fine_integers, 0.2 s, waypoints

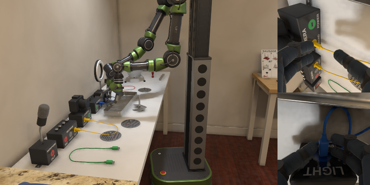R 555 -66 50, 14 3 -99, 9 100 4, 20, tips 0 -18 144, 12 19 146, -12 18 146. L 540 276 125, 64 19 -75, -77 24 -60, 31, tips 0 24 145, 12 -24 147, -12 -23 146. Base. Camera 338 1678 653, -1 -95 -32, -100 2 -3
55450,-6566,5039,1376,30030,522,1966,0,-1846,14397,1152,1885,14568,-1152,1774,14577,53992,27622,12549,-15671,18793,-3724,3055,0,2412,14528,1151,-2369,14691,-1152,-2337,14642,0,0,0

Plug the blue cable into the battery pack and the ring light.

54104,-5980,6348,1767,29792,728,3543,0,-2646,14597,1152,2550,14639,-1152,2474,14677,53887,27397,12953,-16153,18382,-4105,3043,0,2456,14476,1152,-2357,14697,-1151,-2293,14632,6,-4,-1
